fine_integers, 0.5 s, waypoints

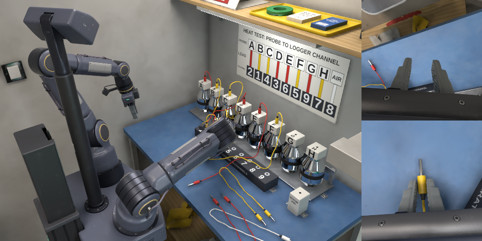R 531 77 20, -23 36 -90, 84 54 0, 15. L 287 271 262, 16 -8 -98, 44 90 0, 31. Base. Camera -215 -931 1030, 44 72 -54, 83 -55 -5
53111,7697,2043,-13153,-24014,-2894,1498,28725,27146,26250,6684,28925,-664,3145,0,0,0

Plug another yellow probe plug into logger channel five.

53118,7694,3076,-13100,-24310,-2731,0,28747,27147,26247,6684,28923,-659,3146,2,1,-1
